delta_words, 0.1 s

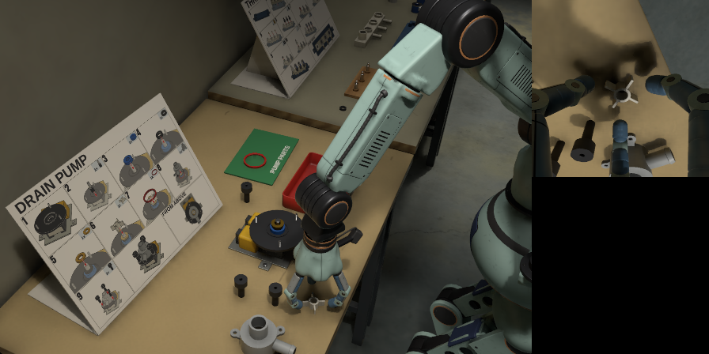R 100 942 740, 0 100 0, 6 0 -100, 59, tips 0 -38 147, 32 19 147, -33 19 147. Base. Camera 976, 0 65 76, 100 -1 0

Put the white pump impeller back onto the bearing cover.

R down 14 tipaway 0 open 1t500500500i500500500m500500500 B500500500
